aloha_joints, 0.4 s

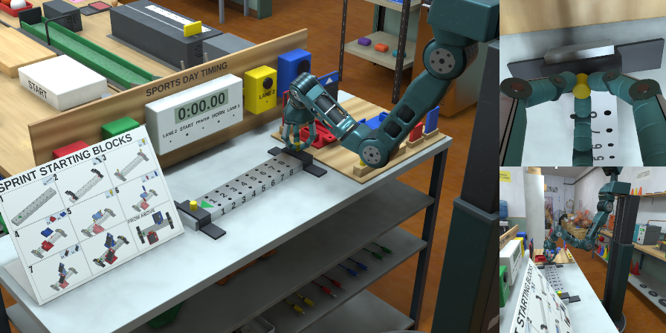R joints -16 21 104 -32 -94 -141, 518 63 65, 3 -3 -100, -83 56 -4, 13, tips 0 -16 151, 12 7 151, -13 7 150. Torso joints 708. Base. Camera -809 1355 1132, 65 -54 -53, -64 -77 0
[-0.284, 0.359, 1.808, -0.550, -1.639, -2.453, 0.09, 0.000, -0.016, 0.151, 0.012, 0.007, 0.151, -0.013, 0.007, 0.150, 0.708, 0.000, 0.000, 0.000]

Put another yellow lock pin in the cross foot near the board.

[-0.284, 0.347, 1.785, -0.550, -1.608, -2.434, 0.00, 0.000, -0.009, 0.148, 0.005, 0.002, 0.147, -0.006, 0.002, 0.146, 0.708, 0.000, 0.000, 0.000]
